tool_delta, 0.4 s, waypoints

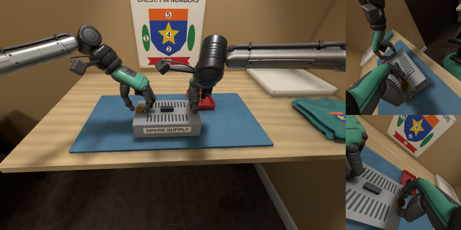R 73 292 390, 2 100 0, 8 0 100, 31, tips 13 22 124, 24 67 125, 5 68 125, -10 41 58, -22 40 53. L -108 292 377, 0 100 0, -100 0 4, 30, tips 15 -24 124, 24 -69 126, 5 -69 125, -9 -41 58, -22 -41 53. Base. Head -3 33. Camera 392, 0 65 76, 100 -1 0

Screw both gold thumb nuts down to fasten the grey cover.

R499499501500500409502t502501500i500503501m500502500r500499506l501499506 L501499501501500409502t500501500i500498500m500499500r499501506l501501505 B500500500
